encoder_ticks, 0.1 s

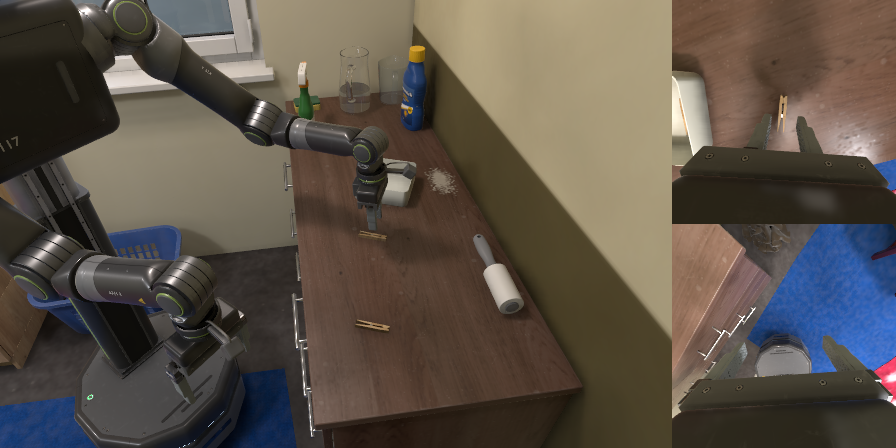R joints 43 -12 65 -5 -106 16, 591 -54 118, 0 0 -100, 0 -100 0, 110. L joints 27 33 67 29 -92 14, 556 467 65, 7 3 -100, 35 -94 0, 36. Torso joints 806. Camera 1019 -239 785, -48 58 -66, 79 61 -4
2534,1917,2785,1991,841,2228,110,2355,2423,2805,2381,1002,2209,36,806

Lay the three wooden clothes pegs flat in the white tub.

2534,1917,2784,1992,842,2228,110,2353,2419,2793,2378,1015,2204,36,806
